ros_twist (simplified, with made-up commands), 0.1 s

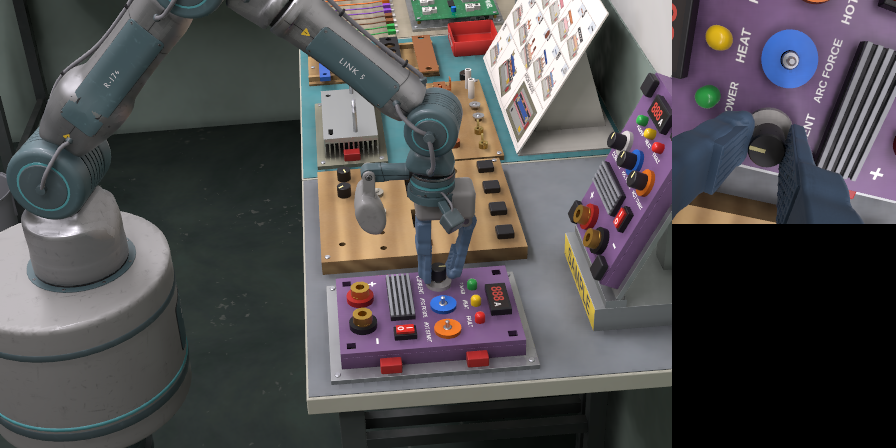R 514 -288 860, -4 1 -100, -96 29 4, 23. Base. Camera 1 -1546 1827, 24 81 -54, 94 -33 -7

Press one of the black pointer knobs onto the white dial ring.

twist: {linear: {x: -0.003, y: -0.004, z: -0.037}, angular: {x: 0.00, y: 0.00, z: 0.00}}
gripper: {position: 0.013}
cmd_vel: {linear: {x: 0.000, y: 0.000}, angular: {z: 0.00}}
